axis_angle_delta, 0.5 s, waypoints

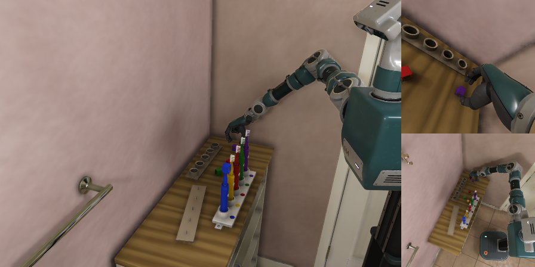R 355 -659 913, 0 0 -100, 90 -43 0, 38, tips 15 20 124, 23 74 125, 6 74 126, -10 41 66, -21 39 60. Base. Camera 489 792 1703, 2 -89 -46, -100 -3 1

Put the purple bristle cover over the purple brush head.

position: -0.1 -0.1 -0.1; rotation: -0.94 0.11 -0.32 0.2; thumb: 0.0 0.0 0.0; index: 0.0 0.0 0.0; middle: 0.0 -0.1 0.0; ring: 0.0 0.0 -0.1; little: 0.0 0.0 -0.1
base: 0.0 0.0 0.0
